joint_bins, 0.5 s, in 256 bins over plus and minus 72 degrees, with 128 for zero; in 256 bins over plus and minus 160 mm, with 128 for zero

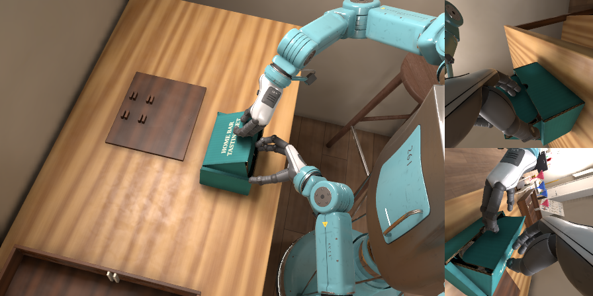R joints 51 49 -49 120 63 -61 -36, 479 -142 154, 47 -4 -88, 9 100 0, 20, tips 16 29 124, 21 64 125, 4 64 125. L joints 37 19 -70 119 -2 -54 -29, 427 -68 108, 85 -8 -52, 9 100 1, 80, tips 15 1 124, 21 -94 126, 4 -94 125. Torso joints 325. Base. Camera 506 438 997, 1 -51 -86, -99 -15 7

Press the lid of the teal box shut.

123 129 127 129 124 132 128 55 128 128 128 129 129 129 128 128 128 124 128 127 136 124 122 129 212 128 128 128 128 128 128 128 127 128 128 128 128 128
